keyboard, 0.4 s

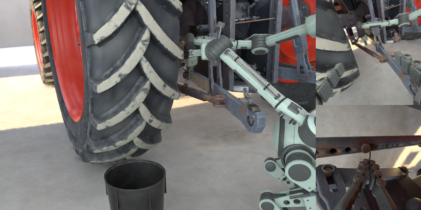R 157 371 1749, 4 85 53, -37 -48 80, 3. L 182 172 1187, 4 20 98, 100 1 -4, 116. Camera 885, -1 29 96, 100 4 0

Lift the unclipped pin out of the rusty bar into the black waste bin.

R> a10 r1 s10 x3
